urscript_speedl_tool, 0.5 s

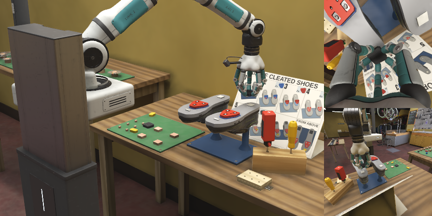R 337 566 1706, 0 100 0, 71 0 70, 39, tips 0 -29 147, 26 -9 146, 16 22 146, -16 22 146, -26 -9 146. Base. Camera 809, -1 35 94, 100 2 0

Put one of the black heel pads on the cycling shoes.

speedl(in_tool([-0.018, 0.002, 0.010, 0.00, 0.00, 0.00]), a=5)
rq_move(215)
set_thumb([0.000, 0.002, 0.000])
set_index([0.000, 0.000, 0.000])
set_middle([0.000, 0.000, 0.000])
set_ring([-0.002, 0.000, 0.000])
set_little([0.002, -0.001, 0.000])
set_base([0.000, 0.000, 0.000])
